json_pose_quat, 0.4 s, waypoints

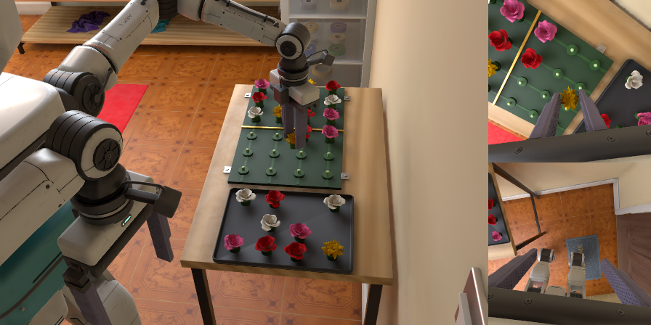R 371 -33 301, 0 0 -100, 0 -100 0, 128. L 351 581 102, 0 -1 -100, 84 -54 1, 36. Base. Camera 730 -324 889, -38 65 -66, 89 44 -7
{"right": {"position": [0.371, -0.033, 0.301], "rotation": [0.001, -1.000, 0.000, 0.001], "gripper": 0.128}, "left": {"position": [0.351, 0.581, 0.102], "rotation": [0.004, 0.876, 0.482, 0.000], "gripper": 0.036}, "base": [0.000, 0.000, 0.000]}

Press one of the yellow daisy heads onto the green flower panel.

{"right": {"rotation": [0.000, -1.000, 0.000, 0.000]}, "left": {"position": [0.277, 0.657, 0.097], "rotation": [0.002, 0.876, 0.483, 0.000], "gripper": 0.030}}
